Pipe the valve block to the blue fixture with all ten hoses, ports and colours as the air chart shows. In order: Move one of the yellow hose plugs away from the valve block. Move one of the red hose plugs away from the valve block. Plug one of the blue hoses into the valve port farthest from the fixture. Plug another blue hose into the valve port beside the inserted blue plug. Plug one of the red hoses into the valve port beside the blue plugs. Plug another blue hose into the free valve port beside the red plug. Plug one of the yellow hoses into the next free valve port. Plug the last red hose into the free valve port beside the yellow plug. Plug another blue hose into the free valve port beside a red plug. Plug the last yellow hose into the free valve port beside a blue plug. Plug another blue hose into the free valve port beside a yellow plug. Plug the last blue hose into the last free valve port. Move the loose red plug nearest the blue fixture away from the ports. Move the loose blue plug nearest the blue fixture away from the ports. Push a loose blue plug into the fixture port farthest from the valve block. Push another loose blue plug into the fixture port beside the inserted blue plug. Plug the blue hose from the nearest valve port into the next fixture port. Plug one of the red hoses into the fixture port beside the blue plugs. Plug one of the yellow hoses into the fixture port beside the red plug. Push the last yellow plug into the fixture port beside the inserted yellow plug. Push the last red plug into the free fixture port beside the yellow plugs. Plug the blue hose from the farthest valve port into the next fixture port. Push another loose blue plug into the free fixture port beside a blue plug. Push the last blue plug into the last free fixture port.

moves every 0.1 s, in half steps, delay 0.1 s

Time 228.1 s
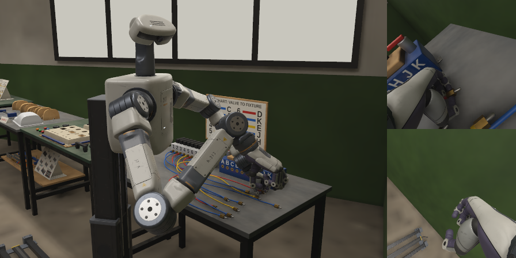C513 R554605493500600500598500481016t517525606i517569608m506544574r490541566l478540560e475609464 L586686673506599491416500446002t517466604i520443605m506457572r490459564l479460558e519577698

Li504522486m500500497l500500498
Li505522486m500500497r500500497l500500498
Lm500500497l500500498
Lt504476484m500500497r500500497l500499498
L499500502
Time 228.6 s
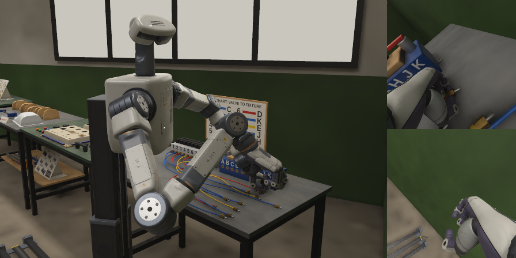C513 R554605493500600500598500481016t517525606i517569608m506544574r490541566l478540560e475609464 L586686673506599491416500446000t517465605i519443606m506457567r491459560l479460555e519577698

L499486502m500500497r499499497l500499498
L498468499
L488458492
L470460481t504475482i505523484m500499499r500499499l500499498
L445476466e485482515
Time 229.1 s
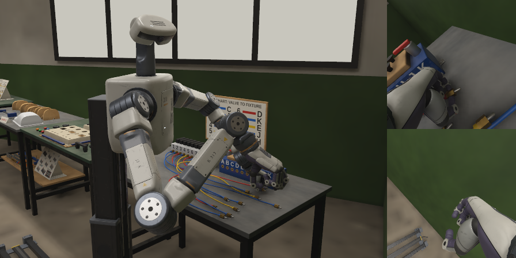C513 R554605493500600500598500481016t517525606i517569608m506544574r490541566l478540560e475609464 L585680672505599491416500446000t517465606i519442606m506457564r490459557l478459552e516573700

L426494452
L418502445
L426506452
L447516466
L469530479
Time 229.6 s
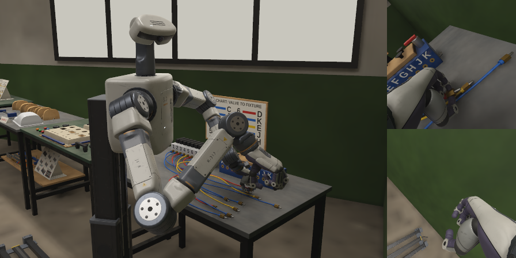C513 R554605493500600500598500481016t517525606i517569608m506544574r490541566l478540560e475609464 L567678661506599492416500446001t517465606i519442606m506456563r490458556l478458551e513573703

L486536490
L497534497t503481487i503518489m500499500r500499500
L502520501t501493496i501507497m500499500
L500508500t500501500i500499500m500501500r500501500
Lt500503500i499497500m500501500r500501500
